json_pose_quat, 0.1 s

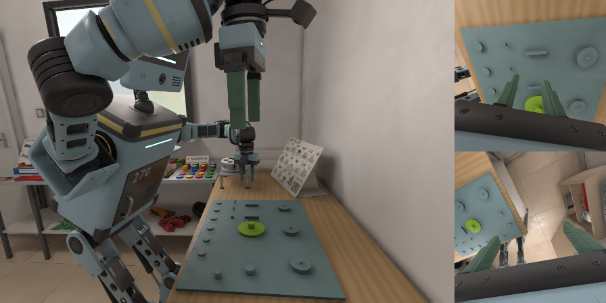R 569 -348 494, 0 0 -100, 0 -100 0, 110. L 427 286 167, 0 1 -100, 99 -13 0, 40. Base. Camera 644 -705 517, -29 93 -21, 96 29 -4
{"right": {"position": [0.569, -0.348, 0.494], "rotation": [0.001, 1.000, 0.000, 0.002], "gripper": 0.110}, "left": {"position": [0.427, 0.286, 0.167], "rotation": [0.004, -0.750, -0.661, -0.003], "gripper": 0.040}, "base": [0.000, 0.000, 0.000]}

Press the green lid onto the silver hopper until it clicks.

{"left": {"position": [0.439, 0.240, 0.145], "rotation": [0.002, -0.751, -0.661, -0.003]}}
